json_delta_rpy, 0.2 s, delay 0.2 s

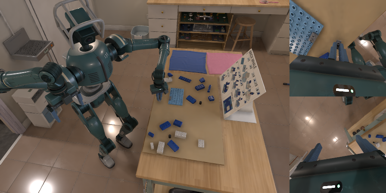R 339 -340 378, 0 0 -100, 0 100 0, 110. L 405 212 40, 0 1 -100, -58 -81 -1, 9. Base. Camera 968 -531 1008, -48 51 -71, 76 64 -5

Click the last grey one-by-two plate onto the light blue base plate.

{"left": {"position": {"x": 37.6, "y": 31.7, "z": 3.8}, "rotation": {"roll": 0.0, "pitch": 0.2, "yaw": -8.4}, "grip": 0.00}}
